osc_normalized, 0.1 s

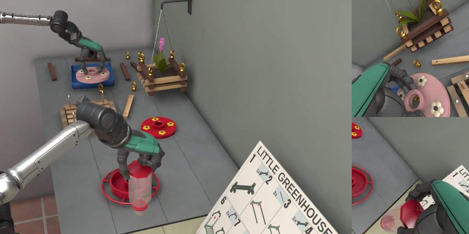R 460 -328 214, -1 2 -100, 96 27 0, 47, tips 16 16 124, 24 77 125, 6 80 125, -10 43 56, -22 41 51. L 509 409 124, -1 -1 -100, -99 -15 1, 36, tips 15 -16 124, 24 -66 125, 6 -68 125, -10 -43 56, -22 -42 51. Base. Camera 233 -1127 881, 31 79 -53, 93 -36 2

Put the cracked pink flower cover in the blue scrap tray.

[0.000, 0.000, 0.000, 0.000, 0.000, 0.000, 0.33, 0.000, 0.000, 0.000, 0.000, 0.000, 0.000, 0.000, 0.000, 0.000, 0.000, 0.000, 0.000, 0.000, 0.000, 0.000, 0.007, 0.133, -0.039, 0.004, -0.001, 0.050, 0.57, 0.000, 0.000, 0.000, 0.000, 0.000, 0.000, 0.000, 0.000, 0.000, 0.000, 0.000, 0.000, 0.000, 0.000, 0.000, 0.000, 0.000, 0.000]
